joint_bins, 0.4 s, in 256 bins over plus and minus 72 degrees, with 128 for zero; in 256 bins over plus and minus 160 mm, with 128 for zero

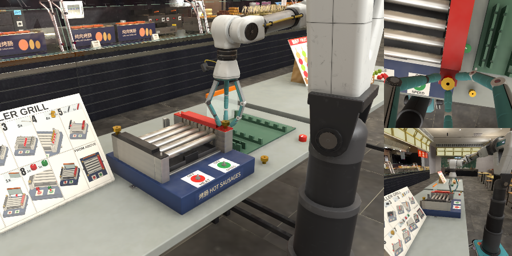R joints 63 64 -88 135 65 -83 -169, 397 -232 939, 0 0 -100, -48 -88 0, 32, tips 0 -22 199, 20 11 200, -19 11 199. Torso joints 491. Base. Camera -140 641 1326, 57 -73 -37, -80 -61 -2

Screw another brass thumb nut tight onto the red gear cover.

127 128 129 128 128 128 135 30 128 134 128 124 125 128 131 126 128 128 128 128 128
